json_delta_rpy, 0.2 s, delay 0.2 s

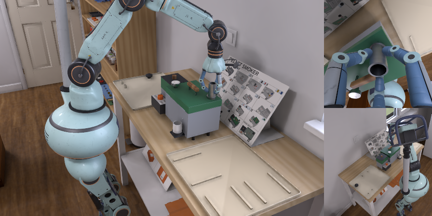R 477 -260 231, 0 0 -100, -89 -45 0, 25, tips 0 -20 145, 19 6 146, -15 14 146. Base. Camera -185 -1200 786, 36 79 -50, 91 -41 -1

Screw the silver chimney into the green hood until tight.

{"arm": {"grip": 0.22, "thumb": {"thumb_x": 0.0, "thumb_y": -5.7, "thumb_z": 0.4}, "index": {"index_x": 4.1, "index_y": 2.6, "index_z": 0.5}, "middle": {"middle_x": -4.0, "middle_y": 3.0, "middle_z": 0.3}}}
